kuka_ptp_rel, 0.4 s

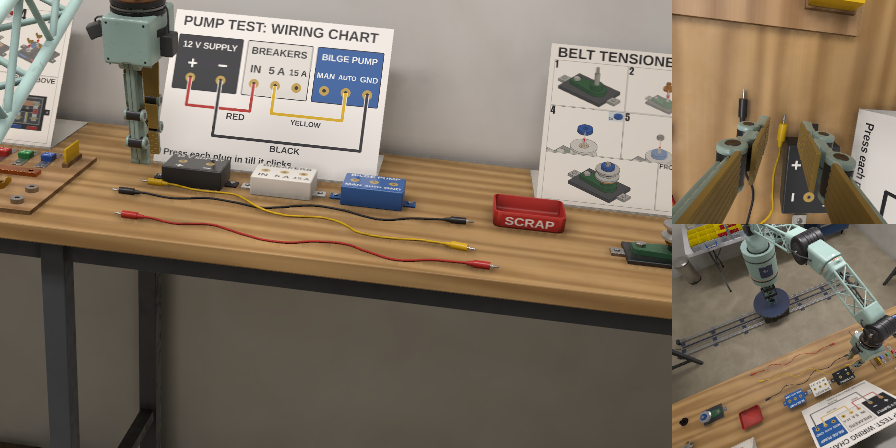R joints -10 73 32 -2 68 103, 1155 187 75, 12 -1 -99, 99 -5 12, 36. Torso joints 170. Camera -377 -323 586, 92 10 -37, 14 -99 7

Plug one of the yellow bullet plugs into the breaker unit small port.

PTP_REL {A1 0.08, A2 1.23, A3 -0.28, A4 0.00, A5 -0.92, A6 -0.03}
GRIP(21.4)
